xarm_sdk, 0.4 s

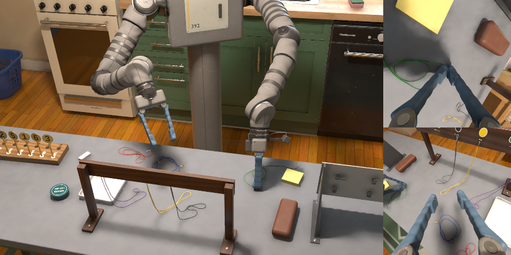R 668 -274 1000, 70 17 -69, 23 -97 0, 50. L 781 20 835, 47 -15 -87, 83 -26 50, 0. Camera 1907 -356 1965, -79 12 -60, 18 98 -5
right.set_servo_cartesian([667.7, -273.9, 999.8, 179.8, -46.1, 13.6])
right.set_gripper_position(343)
left.set_servo_cartesian([780.7, 20.0, 835.4, 150.3, 0.2, 72.6])
left.set_gripper_position(0)

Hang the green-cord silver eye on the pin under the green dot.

right.set_servo_cartesian([667.8, -274.1, 999.7, 179.9, -46.1, 13.6])
left.set_servo_cartesian([746.0, -37.1, 833.5, 150.9, 0.2, 68.6])
